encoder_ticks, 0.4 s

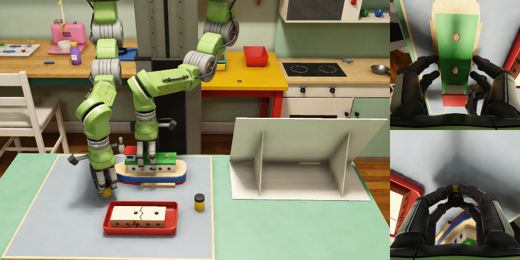R joints -6 2 43 54 137 123 -69, 539 -152 823, 0 -1 -100, -85 -53 0, 7, tips 19 -10 147, 18 13 147, -18 13 147, -18 -11 147. L joints -31 -9 56 58 131 133 -17, 447 -25 862, 0 0 -100, 100 1 0, 65, tips 19 41 146, 18 -40 146, -18 -40 146, -18 41 147. Torso joints 736. Base. Camera 1451 144 1585, -85 -2 -52, -2 100 0
1980,2071,2543,2662,3606,3446,1268,7,19,-10,147,18,13,147,-18,13,147,-18,-11,147,1690,1948,2688,2705,3539,3557,1860,65,19,41,146,18,-40,146,-18,-40,146,-18,41,147,736,0,0,2048

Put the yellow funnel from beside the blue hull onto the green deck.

1980,2070,2543,2662,3607,3446,1268,0,18,5,140,18,-7,137,-18,-8,136,-18,10,137,1690,1948,2689,2705,3539,3557,1860,68,19,42,146,18,-42,146,-18,-42,146,-18,43,147,736,0,0,2048
